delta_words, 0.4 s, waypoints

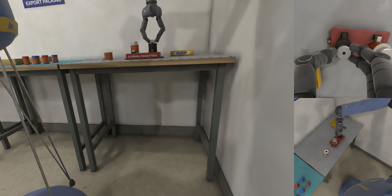R 37 -64 912, 0 100 0, -99 0 13, 27, tips 0 -25 176, 15 25 178, -15 24 178. Base. Camera 845, -2 31 95, 100 5 0

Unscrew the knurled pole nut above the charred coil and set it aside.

R away 2 ccw 45 close 15t500510497i500492498m500493498 B500500500
